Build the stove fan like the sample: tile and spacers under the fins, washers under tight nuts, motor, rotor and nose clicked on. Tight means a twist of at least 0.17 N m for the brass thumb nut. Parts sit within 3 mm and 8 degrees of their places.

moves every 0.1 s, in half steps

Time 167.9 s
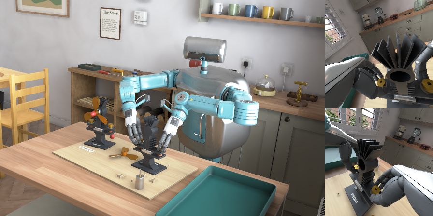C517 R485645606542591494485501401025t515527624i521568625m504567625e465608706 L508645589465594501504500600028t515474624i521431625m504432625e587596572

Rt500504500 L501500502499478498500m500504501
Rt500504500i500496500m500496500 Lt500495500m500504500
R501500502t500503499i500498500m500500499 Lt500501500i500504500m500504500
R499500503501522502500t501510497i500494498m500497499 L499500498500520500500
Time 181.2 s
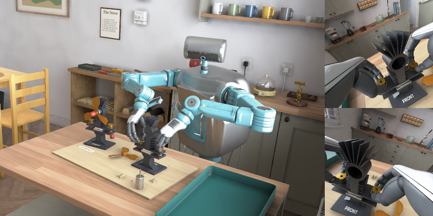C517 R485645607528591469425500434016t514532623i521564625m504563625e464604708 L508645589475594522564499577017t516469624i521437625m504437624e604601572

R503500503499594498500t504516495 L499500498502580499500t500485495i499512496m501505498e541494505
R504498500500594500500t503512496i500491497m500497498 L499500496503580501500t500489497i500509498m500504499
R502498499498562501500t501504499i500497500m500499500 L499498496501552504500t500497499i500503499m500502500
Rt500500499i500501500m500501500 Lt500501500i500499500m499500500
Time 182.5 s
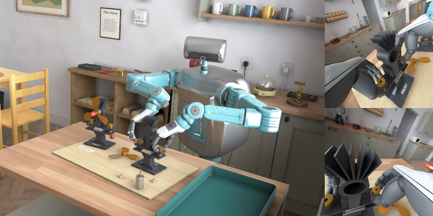C517 R486645606513591460405500470025t514527624i521567625m504567625e471603697 L509645589484594530587499550028t515474624i521431625m503432625e610601573

R495502498502416499500t500499500m500501500e454504563 L503500503499422498500
R495500498499402498500t501498500i500501500m500502500 L501498504498412501500
R497500497499402498500t501498501e472500543 L501498502499412503500
R496500495499412498500 L501500502499418503500
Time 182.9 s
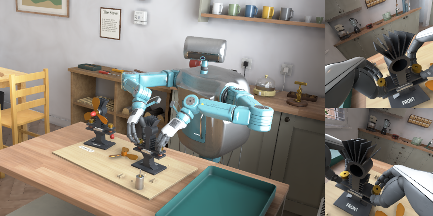C517 R486645607535591478444501417028t515525624i521568625m504568624e463604708 L508645589469594515542500591029t515475625i521431625m504431626e602601572

R495500493497420499500m500502501 L499500503500426500500
R498498494497438499500t500504500i500496500m500497501 L499500503500442500500t500494500i500505500m500506500
R499500498498466501500t500506500 L501502502499470498500
R502500499i500496500m500498500 Lt500494500i500505500m500506500
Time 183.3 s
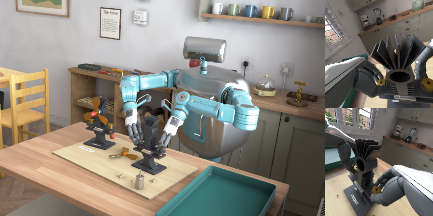C517 R485645606541591490476500403021t515529624i521566625m504566625e464608707 L508645589466594503511500599021t515471625i521435625m504436626e588600572

Rt500502500i500501500 Lt500498499i500501499m500501499
R501502502500514500500t501504499i500497499m500498499 L500502500500514500500t501491497i499504498m500502498
R501504504500542500500t502511497i500492498m500495499 L499504498500542500500t501484495i499509497m500504498
R502506506502566499500t502517494i499488496m500493498e492498514 L500504496500564500500t501481494i499512497m500505498
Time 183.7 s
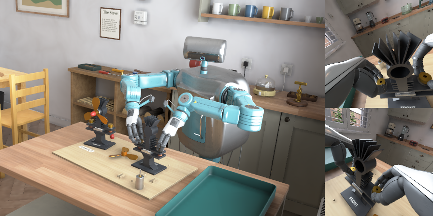C517 R485645606538591483458501409018t514532624i522565625m504564625e463606708 L508645589467594510529500596017t516469624i521436625m504437624e592601572

R504506505502580499500 L500504496500578500500
R503504503500590500500t504516495i499487496m500493498 L499504496502586499500m500505498
R503504503501594502500 L499504496502590499500i500512496
R503504503500592500500 L499504496502590499500
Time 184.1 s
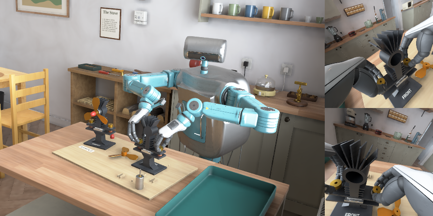C517 R486645606521591463413500451016t512532623i522564625m504564625e466605705 L508645589480594527579499562016t516468624i522437625m504437624e608602573

R503504501500586500500t505512496i499491497m500495498 L499502496500582500500t500487496i499509497m501504499
R501502502501556502500t502504499i500497499m500498499 L497500497501550502500t500496499i499503499m500501500
R498500501503518501500t501500500i500501500m500501500 L499498498501514502500t500501500i499499500m500499500
R496500501502470499500t501500500i500502500m500501500 L503498501500470500500t499501500i500499500e503492501
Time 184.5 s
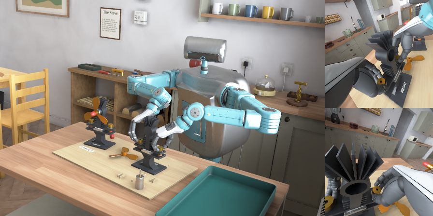C517 R486645606510591459403500477020t511530624i522564625m504565625e472605696 L508645589487594531592500539019t517470624i521435625m504436624e609603573

R494500500502434499500t500499500i500502500m500502500e457500554 L503500503499436498500t499502500i500498500m500498500
R493500498500412500500t500499500i500503500m500503500 L501500504500416500500t499502500i500498500m500498500e477504496
R494500496502402499500t500498500 L501500504501406502500t500503500i500498500m500497500
R496500495499404498500t500499500i500501500m500503500e478500537 L501498502501406502500
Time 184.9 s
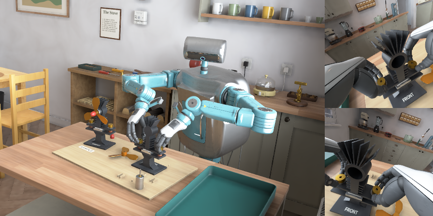C517 R486645606532591474434501425023t511529624i522567625m505567624e464606707 L509645589472594518554500584025t516472624i521432625m504434624e605603572

R496500495499412498500 L499498503501414502500t500502500
R496498495497420499500t504501501i499500500m500501501 L500500504500424500500t499499500i500502500m500500501e406490502
R500498494497446499500t504504501i499496501m500497501 L501502504500448500500t499495500i500505500m500503501
R499500498497476499500 Li500505500m500504500
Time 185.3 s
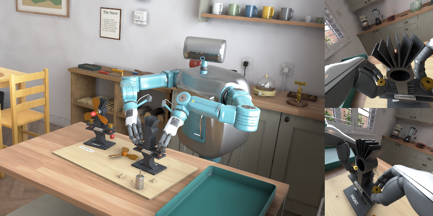C517 R485645606541591490475501403022t514529625i521566626m504567625e464608707 L508645589465594504511500599022t515471624i521435625m504435625e589601572

Rt501500500i500495500m500498500 Lt499501500i500505500m500505500
R502500499500502500500t501505499i500498499 L500500500499502498500t500496499i500502499m501500500
R503502501500526500500t501509498i500496498m500497499 L499502498499524498500t501488497i499506498m501501499
R503504503500554500500t501511497i500495498m500496499e489486517 L499504498499552498500t501482495i499509497m500503498
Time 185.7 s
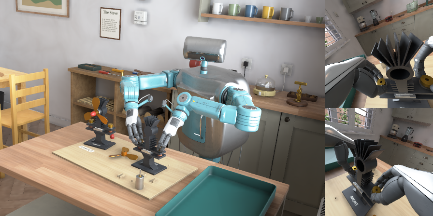C517 R485645606540591485465500406021t514530625i521564625m504568626e464608707 L508645589467594507522500598018t516470624i521436625m504437625e590601572

R504506505502572499500t502512497i500495499 L500504496500570500500m500504498
R504506505502582499500i499494499m500493498 L499504496500580500500t501483494i500511496
R501504504500588500500t502511497i499494498m500491497 L499504496502586499500
R501504504500592500500t503511497i499494498m500489496 L499504496502588499500i500512496
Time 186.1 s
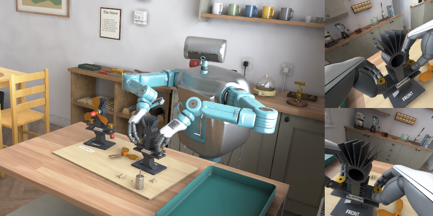C517 R486645606525590465419500441019t512532624i521561625m505571627e465605706 L508645589477594524571499570016t517467624i521435625m504437624e606602572

R500504504503592501500t505513496 L497504497500588500500t500485495
R498502505503578501500t502508498i500498500m499493498e547490439 L497502497501574502500t500491497i499508498m500502499
R497498503503546501500t497501500i500503501m500501500 L500498496501540502500t499499500i499502500m500501500
R495496504t496498500i501505501m500503501 L501498497500514500500t499501500i499500500m500499500
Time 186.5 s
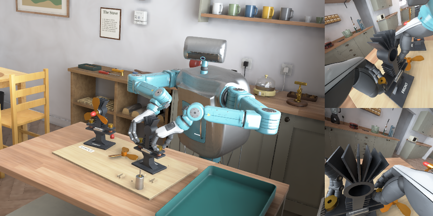C517 R486645606508591458402500481017t516532624i521560624m505569626e473603696 L508645589488594532593500536018t517468624i521433626m504437624e609603573

Rt496497500i500505501m500504501 L501498497t499502500i500499499m500498500
Rt496498499i500504500m500504500 Lt499502500i500499499m500497500
Rt497498499i500504500m500504500 Lt500503500i500499500m500497500
Rt498498500i500503500 Lt500502500i500499500
